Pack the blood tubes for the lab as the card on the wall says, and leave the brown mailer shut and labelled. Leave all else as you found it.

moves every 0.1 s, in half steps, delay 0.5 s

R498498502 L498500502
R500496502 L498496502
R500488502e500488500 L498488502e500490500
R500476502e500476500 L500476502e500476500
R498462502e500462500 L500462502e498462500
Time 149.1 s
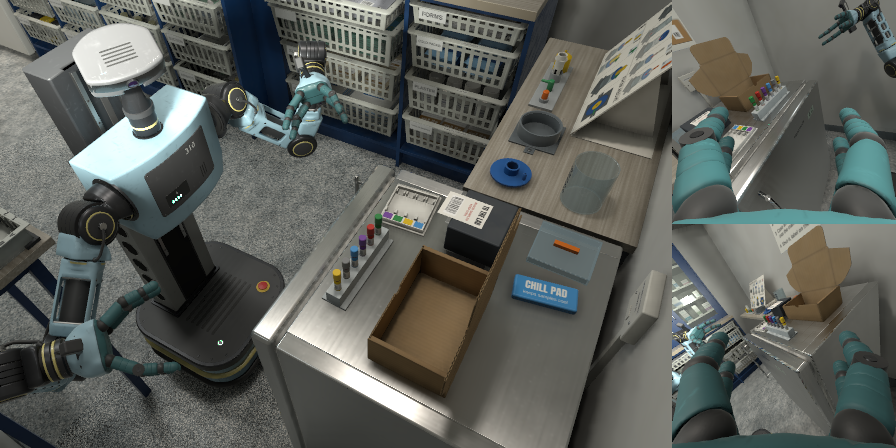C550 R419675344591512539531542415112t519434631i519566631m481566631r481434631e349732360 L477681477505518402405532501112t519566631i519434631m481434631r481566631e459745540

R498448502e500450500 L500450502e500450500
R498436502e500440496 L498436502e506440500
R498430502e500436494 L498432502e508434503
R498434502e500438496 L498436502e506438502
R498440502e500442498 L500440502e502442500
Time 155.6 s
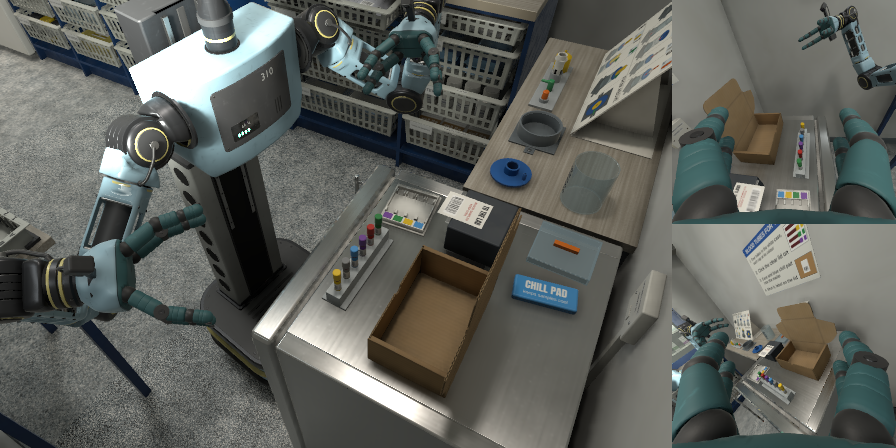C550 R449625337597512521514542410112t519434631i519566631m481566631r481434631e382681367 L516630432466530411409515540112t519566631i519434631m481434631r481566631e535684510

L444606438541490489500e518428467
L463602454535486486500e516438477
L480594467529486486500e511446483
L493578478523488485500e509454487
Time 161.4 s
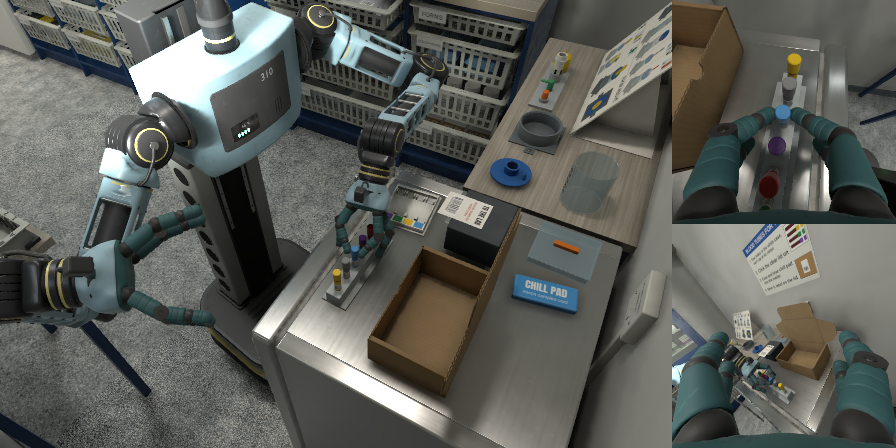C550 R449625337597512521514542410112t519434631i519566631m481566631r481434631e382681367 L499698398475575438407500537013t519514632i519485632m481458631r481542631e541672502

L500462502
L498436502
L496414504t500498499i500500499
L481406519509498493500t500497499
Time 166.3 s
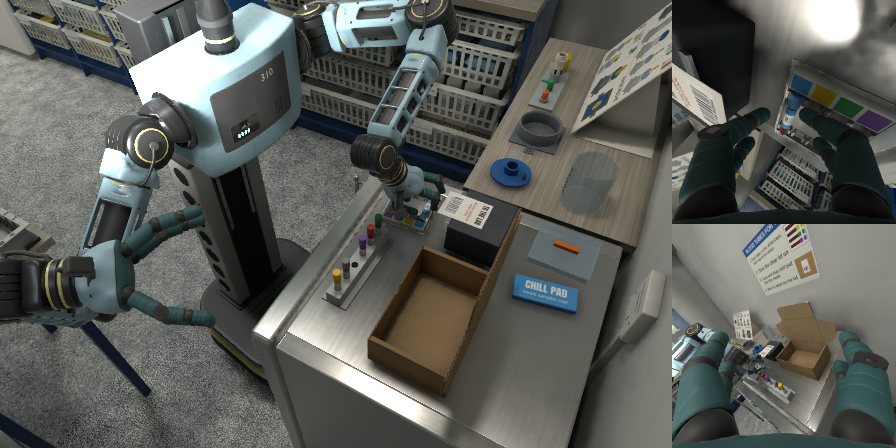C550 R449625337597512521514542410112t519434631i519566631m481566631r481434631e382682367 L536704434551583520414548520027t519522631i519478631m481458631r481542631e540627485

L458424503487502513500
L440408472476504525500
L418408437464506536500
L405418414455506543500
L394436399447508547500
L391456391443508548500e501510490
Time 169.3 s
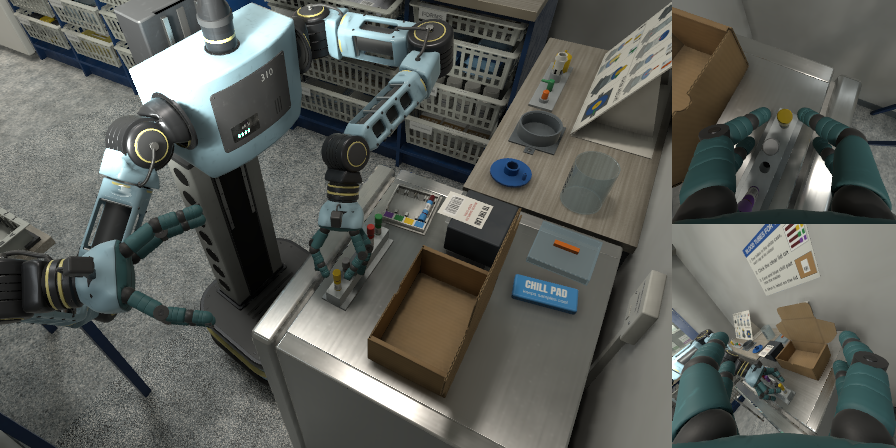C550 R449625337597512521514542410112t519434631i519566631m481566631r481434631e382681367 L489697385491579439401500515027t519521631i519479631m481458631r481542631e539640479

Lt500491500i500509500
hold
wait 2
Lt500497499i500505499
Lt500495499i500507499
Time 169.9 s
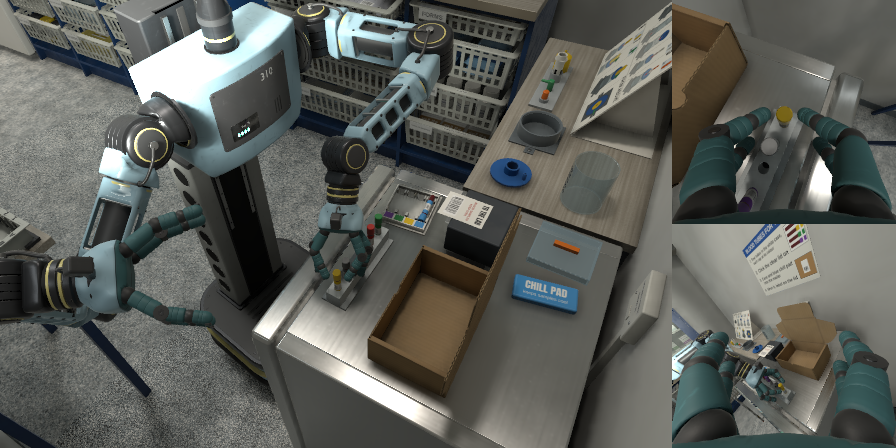C550 R449625337597512521514542410112t519434631i519566631m481566631r481434631e382681367 L489698385491579439401500515027t519521631i519479631m481458631r481542631e539640479

Lt500494498i500509498
Lt500493498i500511497
Lt500493497i500512496
Lt500492497i500513495
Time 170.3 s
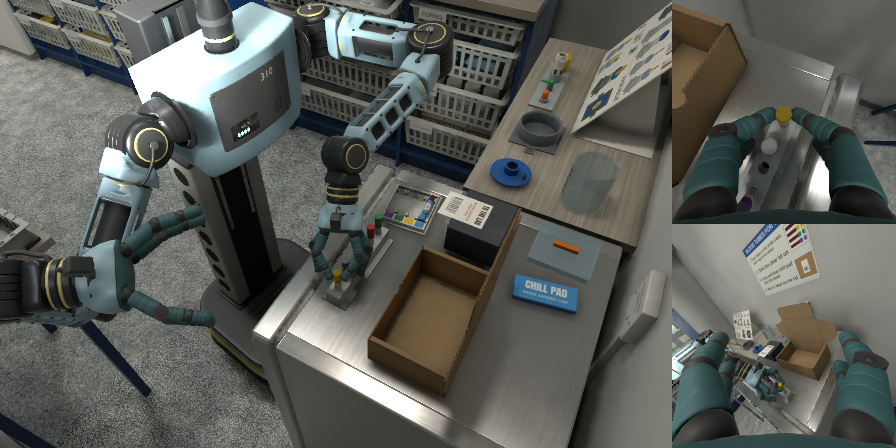C550 R449625337597512521514542410112t519434631i519566631m481566631r481434631e382681367 L489698385491579439401500515013t519514632i519485632m481458631r481542631e539640479

hold
hold
L500474502
L500446502
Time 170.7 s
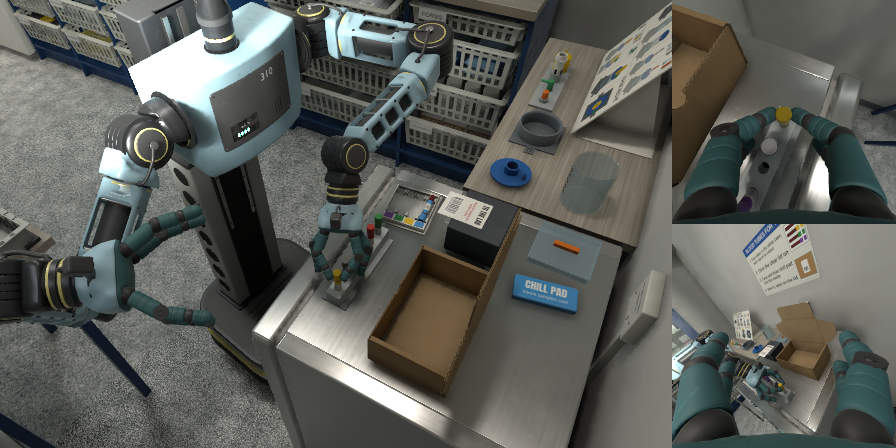C550 R449625337597512521514542410112t519434631i519566631m481566631r481434631e382681367 L489698385491579439401500515011t519513631i519486632m481458631r481542631e539640479

L502418502
L508406501504500494500
L534410494517502481500
L562422496534506464500
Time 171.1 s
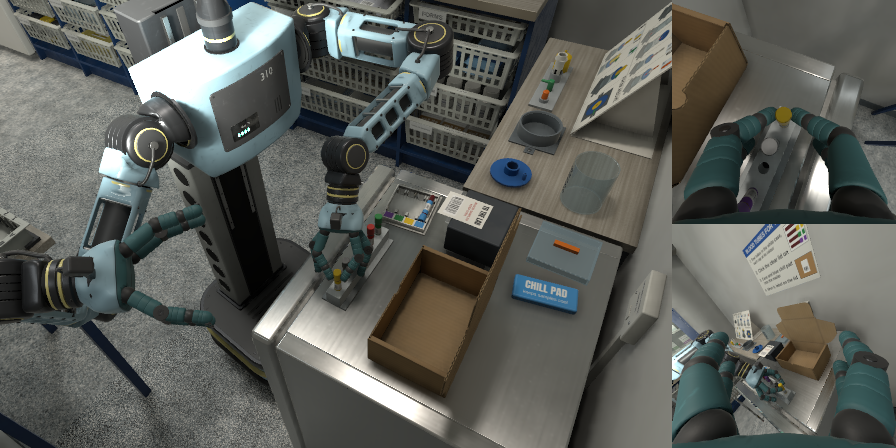C550 R449625337597512521514542410112t519434631i519566631m481566631r481434631e382681367 L489697385491579439401500515010t519513631i519486632m481458631r481542631e539640479

L581444521549506455500
L587466556557506454500
L584490596563502456500
L580508621565500460500
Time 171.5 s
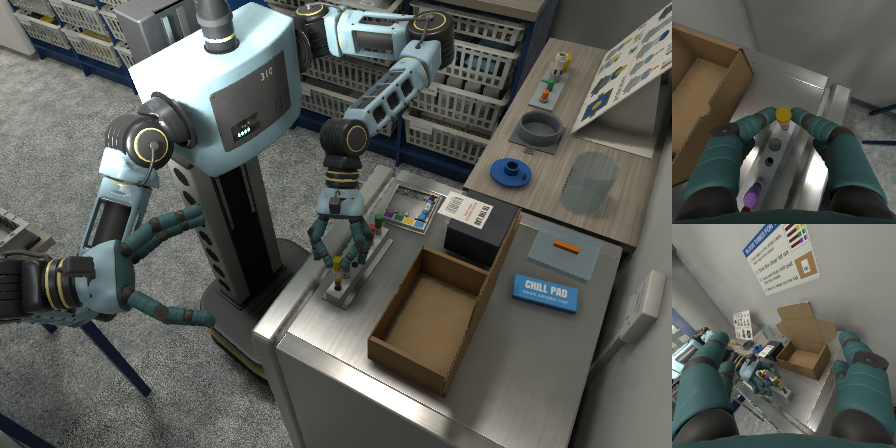C550 R449625337597512521514542410112t519434631i519566631m481566631r481434631e382681367 L491684384493580441401503515010t519513631i519486632m481458631r481542631e538633480

L575524639566496466500
L573536643566496470500
L571546643570494474500e505492516
L571554641572494479500
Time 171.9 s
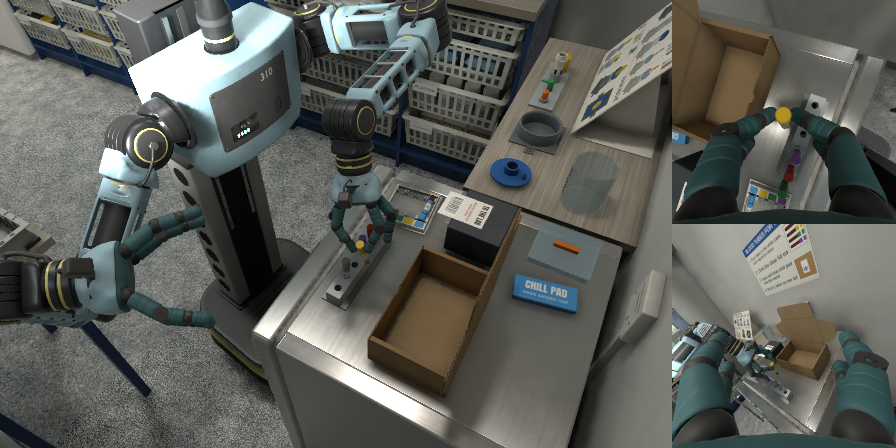C550 R449625337597512521514542410112t519434631i519566631m481566631r481434631e382681367 L504677391512593466405521522010t519513631i519486632m481458631r481542631e534623477

L572560631575494483500
L569560615573496485500e493508484
L560554588565496488500e488508473
L546542563551498493500e488508473
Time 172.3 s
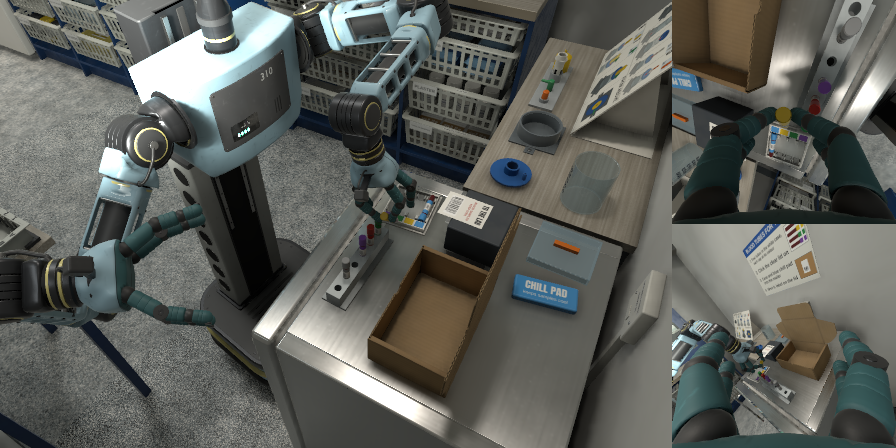C550 R449625337597512521514542410112t519434631i519566631m481566631r481434631e382681367 L516682413529596501408527530010t519513631i519486632m481458631r481542631e535620481

L530526538532498496500
L517516521
hold
hold
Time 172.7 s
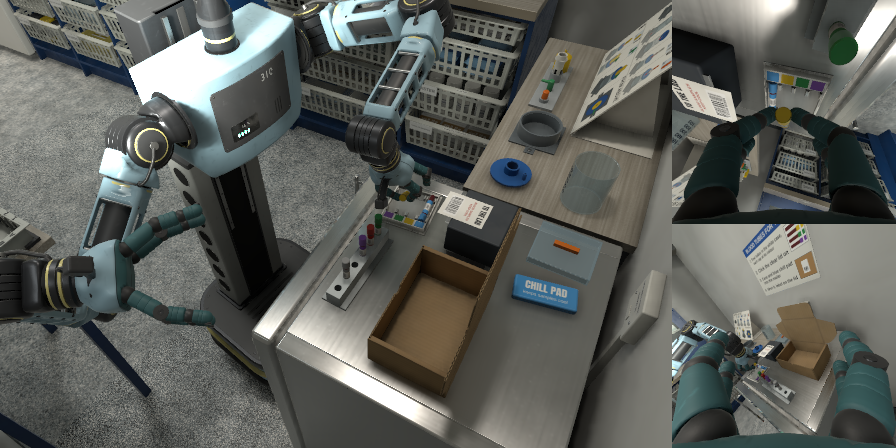C550 R449625337597512521514542410112t519434631i519566631m481566631r481434631e382681367 L528692434536584541410520538010t519513631i519486632m481458631r481542631e535621480

hold
hold
L496516494500502498500
L495532488502502496500
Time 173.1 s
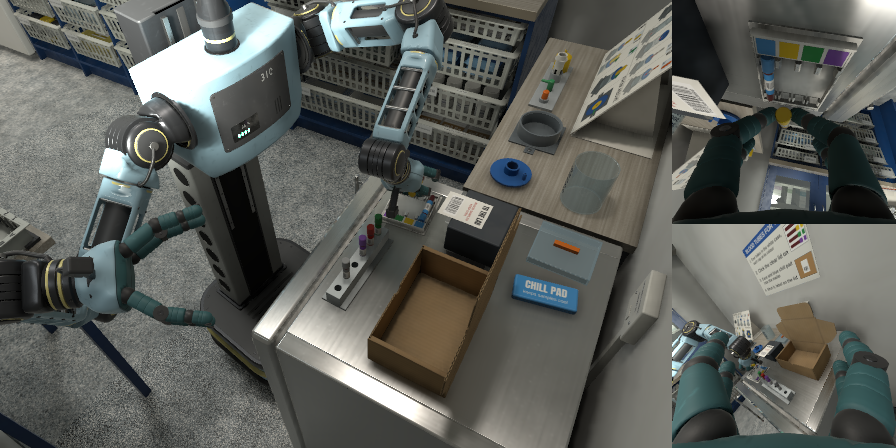C550 R449625337597512521514542410112t519434631i519566631m481566631r481434631e382681367 L531695438536579550409517539010t519513631i519486632m481458631r481542631e534622478

L495544484
L499546484502502498500
L501540490500502498500
L502532496
L504520504
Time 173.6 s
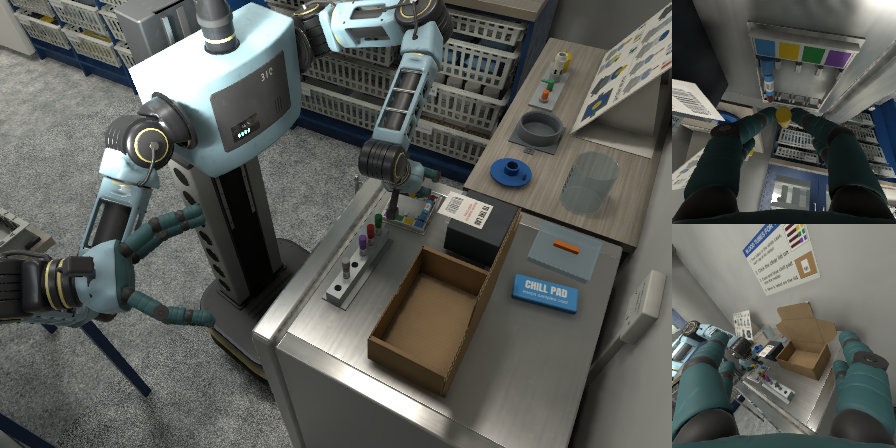C550 R449625337597512521514542410112t519434631i519566631m481566631r481434631e382681367 L531697437537578550410517540010t519513631i519486632m481458631r481542631e534624476

L505510508
hold
hold
hold
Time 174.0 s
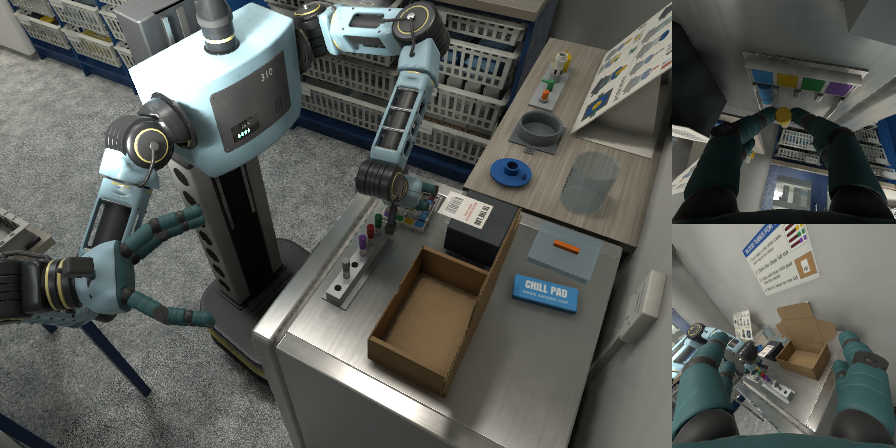C550 R449625337597512521514542410112t519434631i519566631m481566631r481434631e382681367 L531704435538577551410518541010t519513631i519486632m481458631r481542631e533628472

hold
Lt500513500i500490500
Lt500516499
Lt500515498i500490499
